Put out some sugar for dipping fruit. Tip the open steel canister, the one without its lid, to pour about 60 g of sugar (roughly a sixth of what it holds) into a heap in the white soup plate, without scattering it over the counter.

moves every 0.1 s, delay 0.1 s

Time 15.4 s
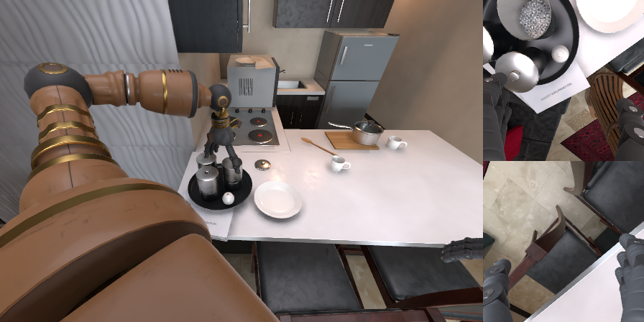C539 R655632297500600500431500572126t500425645i523574647m500574647r477574647e597603242 L481608386500600500569500428126t500576645i523426647m500426647r477426647e409531345

hold
L500500499
L502502496498498498500
L505505491494496495500
L508508486490495493500
L511510482487493491500
L515510478484492489500
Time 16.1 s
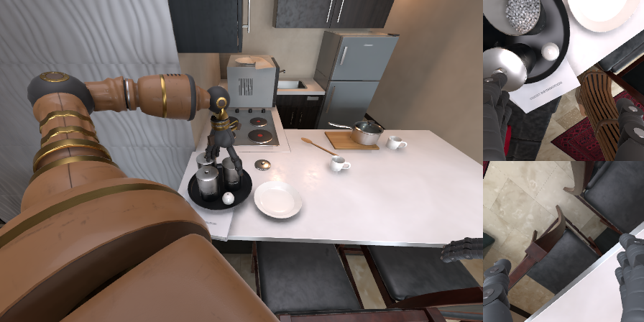C539 R655632298500600500431500572126t500425645i523574647m500574647r477574647e597603242 L484611382507599492572490432126t500576645i523426647m500426647r477426647e407536345

L519508475482491487500
R500499499 L521506473480491486500
L522503473479491485500e495546499
Re500500500 L522500475479492486500e496545497
L521497477480494487500e499538496
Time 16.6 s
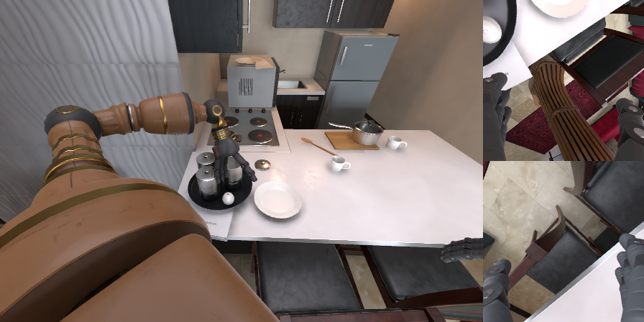C539 R655633297500600500431500572126t500425645i523574647m500574647r477574647e596603242 L495615368533586462575451455126t500576645i523426647m500426647r477426647e403556345

L519495480482495489500
L515493485485496491500
L511495488489497493500
L506496493493498496500
L503498496496500498500
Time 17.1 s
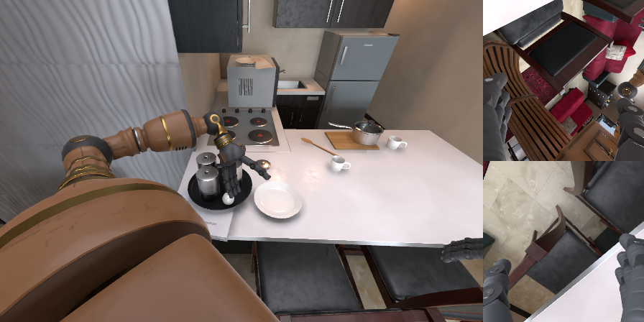C539 R655632297500600500431500572126t500425645i523574647m500574647r477574647e597603242 L504612358552563443566428480126t500576645i523426647m500426647r477426647e403570343

L501499499499500499500
L500500500
hold
Lt500498500i500502500m500502500r500502500
L500498498498500499500t500495500i500505500m500505500r500505500
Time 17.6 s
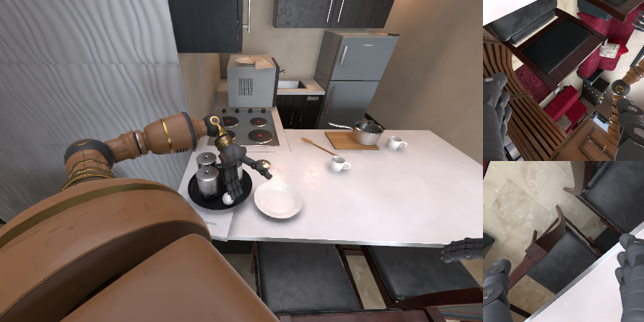C539 R655632297500600500431500572126t500425645i523574647m500574647r477574647e597603242 L505611357553561441565426483126t500576645i523426647m500426647r477426647e403573343

L501495496496501498500t500495500i500505500m500505500r500505500
L504490492492501496500t500496500i500505500m500505500r500505500
L506486488486501493500t500496500i500504500m500504500r500504500
L507483484481501490500i500504500m500504500r500504500
L507480481476502488500t500497500
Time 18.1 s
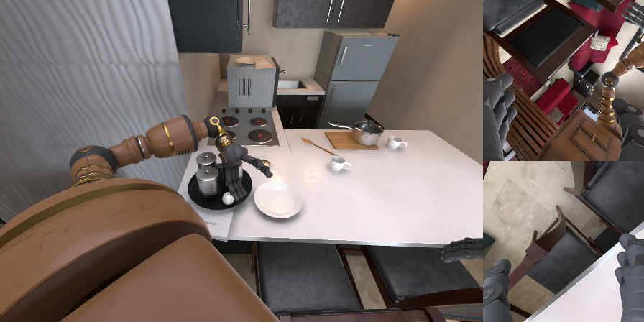C539 R655632297500600500431500572126t500425645i523574647m500574647r477574647e597603242 L507607354556549433560420492119t500570645i523433647m500433647r477433647e405579342

L506479480473503487500t500499500i500499500m500499500r500499500
L505479482472504486500t500492502i500504501m500504501r500504501
L503481486472504486500t500499500i500499500m500499500r500499500
L501482489473505486500t500492502i500505501m500505501r500505501
L499484493473505485500t500502499i500499499m500499499r500499499
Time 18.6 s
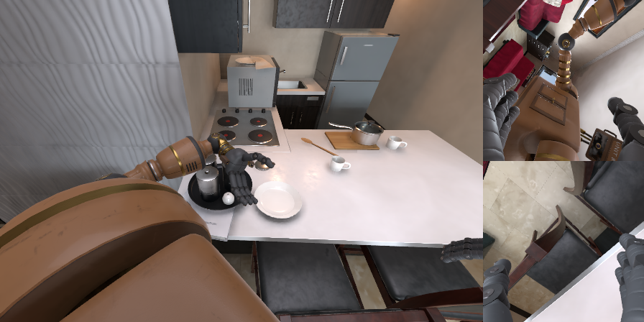C539 R655632297500600500431500572126t500425645i523574647m500574647r477574647e597603242 L510595344558497418540414531110t500564646i523437647m500437647r477437647e411598336

L498485496473505485500t500493501i500503501m500503501r500503501
L497487500473505485500t500503498i500498499m500498499r500498499
L495488503473506484500
L493491507474506483500
L492493510475506483500
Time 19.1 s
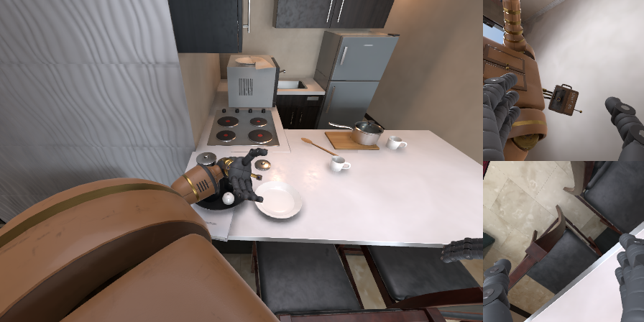C539 R655632297500600500431500572126t500425645i523574647m500574647r477574647e597603242 L508586343541443429523431569108t500563646i523437647m500437647r477437647e422620325

L492496513475506483500
L491499516475507482500
L490503518476507481500
L490505520477507480500
L491508522478508479500
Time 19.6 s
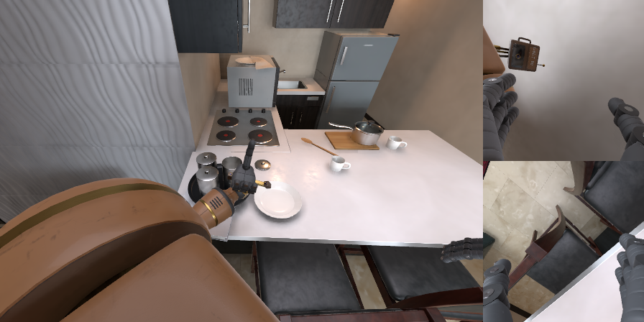C539 R655632297500600500431500572126t500425645i523574647m500574647r477574647e597603242 L502584352508408462516464592112t500565645i523436647m500436647r477436647e438634312

L491511524479508478500
L492514525480509478500
L494517526480509477500
L495520527481509476500
L497522528483509475500
